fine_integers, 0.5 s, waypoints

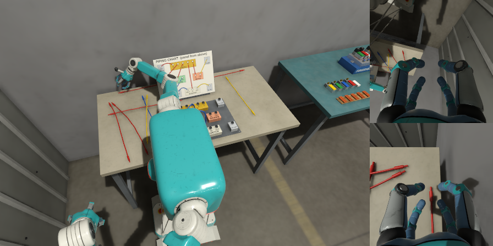R 301 -782 77, 65 4 -76, -49 -74 -46, 39, tips 0 -26 123, 27 0 123, 0 26 123, -26 0 123. L 383 174 313, 21 -47 -86, 38 85 -37, 40, tips 0 27 123, 26 0 123, 0 -27 123, -27 0 123. Base. Camera 99 419 1075, -14 -60 -79, -98 22 1
30105,-78242,7725,-25335,9482,-9187,3912,0,-2621,12316,2685,0,12340,0,2632,12320,-2649,0,12305,38280,17404,31294,4737,27260,-6352,4005,0,2663,12338,2632,0,12301,0,-2683,12310,-2660,0,12295,0,0,0

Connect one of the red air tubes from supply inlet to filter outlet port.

29802,-78345,6852,-24838,9344,-9710,3826,0,-2521,12318,2585,0,12343,0,2535,12318,-2658,0,12300,38523,17789,31019,4817,27286,-6309,3994,0,2686,12345,2591,0,12289,0,-2735,12318,-2670,0,12290,3,-2,4
